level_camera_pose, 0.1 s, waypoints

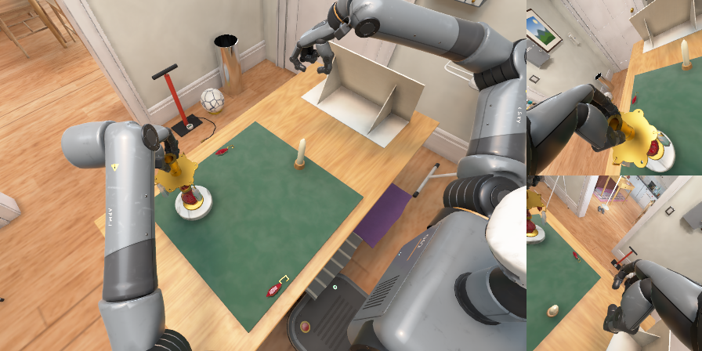R 121 423 603, 11 99 -5, -81 12 57, 16, tips 17 23 107, 26 69 109, 6 44 74, -13 40 66. L -250 496 368, 0 100 4, -14 4 -99, 22, tips 16 -23 124, 25 -63 126, 6 -61 125, -14 -43 56. Camera 762, -3 84 54, 100 3 0
R530606401511599495419512557016t500500500i500500500m500500500r500500500 L438624342500600504486504401022t500500500i500500500m500500500r500500500

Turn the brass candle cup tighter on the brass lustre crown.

R531605400511599496419511557017t499499500i500500499 L438621341500600504486504401008t504469489i498519493m500514493
